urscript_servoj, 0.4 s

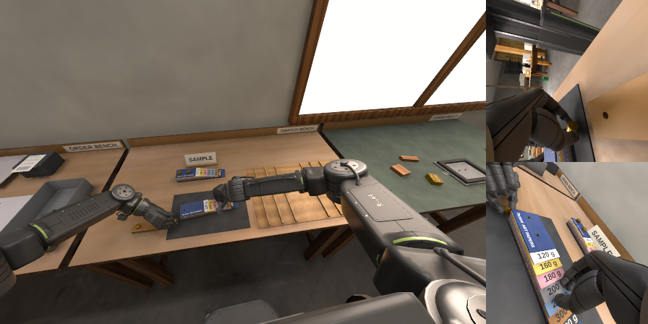R joints 69 25 -102 96 33 -47 62, 506 14 28, 1 2 -100, 84 55 2, 14, tips 13 26 105, 17 53 105, 3 52 105, -11 54 102, -23 55 92. L joints 60 51 -90 76 131 -67 -157, 464 205 14, 31 -49 -81, 85 53 0, 5, tips 13 -27 105, 13 -53 106, 6 -37 57, -9 -33 51, -18 -33 46. Torso joints 797. Base. Camera 130 -13 626, 70 -12 -70, -17 -98 0
servoj([1.2061, 0.4344, -1.7838, 1.6720, 0.5789, -0.8277, 1.0814]) # right
rq_move(211) # right
set_thumb([0.013, 0.026, 0.105]) # right
set_index([0.017, 0.053, 0.105]) # right
set_middle([0.003, 0.052, 0.105]) # right
set_ring([-0.011, 0.054, 0.102]) # right
set_little([-0.023, 0.055, 0.092]) # right
servoj([1.0451, 0.8855, -1.5710, 1.3190, 2.2888, -1.1687, -2.7350]) # left
rq_move(239) # left
set_thumb([0.013, -0.027, 0.105]) # left
set_index([0.013, -0.053, 0.106]) # left
set_middle([0.006, -0.037, 0.057]) # left
set_ring([-0.009, -0.033, 0.051]) # left
set_little([-0.018, -0.033, 0.046]) # left
set_torso([0.797])
set_base([0.000, 0.000, 0.0000])

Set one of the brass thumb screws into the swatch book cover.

servoj([1.1955, 0.4213, -1.7963, 1.6416, 0.5893, -0.8225, 1.0707]) # right
rq_move(195) # right
set_thumb([0.013, 0.027, 0.104]) # right
set_index([0.018, 0.061, 0.107]) # right
set_middle([0.003, 0.054, 0.106]) # right
servoj([1.0558, 0.8918, -1.5686, 1.3313, 2.2876, -1.1746, -2.7206]) # left
rq_move(255) # left
set_thumb([0.013, -0.036, 0.102]) # left
set_index([0.014, -0.044, 0.103]) # left
set_middle([0.006, -0.037, 0.056]) # left
set_ring([-0.009, -0.034, 0.049]) # left
set_little([-0.018, -0.034, 0.044]) # left
set_torso([0.796])
set_base([0.000, 0.000, -0.0001])
